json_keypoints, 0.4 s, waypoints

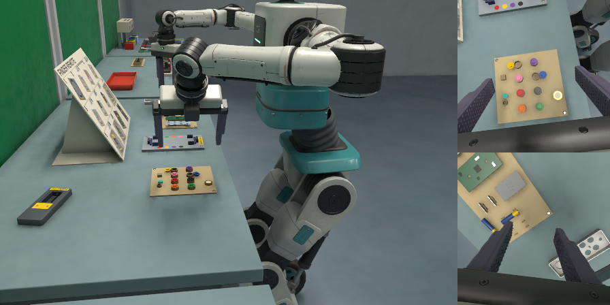R 437 -395 900, 0 1 -100, 76 -65 -1, 66. L 348 276 919, 4 -55 -84, -100 -6 0, 128. Base. Camera 334 1197 1252, -8 -93 -37, -100 8 2
{"right": {"points": [437.7, -395.3, 1020.1, 404.8, -366.6, 900.4, 469.7, -422.7, 899.8]}, "left": {"points": [343.6, 341.3, 1019.1, 273.9, 271.2, 918.5, 421.7, 280.3, 918.8]}, "base": [0.0, 0.0, 0.000]}

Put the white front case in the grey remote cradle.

{"right": {"points": [462.1, -476.6, 993.1, 445.2, -436.7, 873.3, 479.7, -515.4, 873.0]}, "left": {"points": [343.5, 341.3, 1019.2, 273.9, 271.3, 918.5, 421.6, 280.3, 918.9]}, "base": [0.2, 0.0, 0.000]}
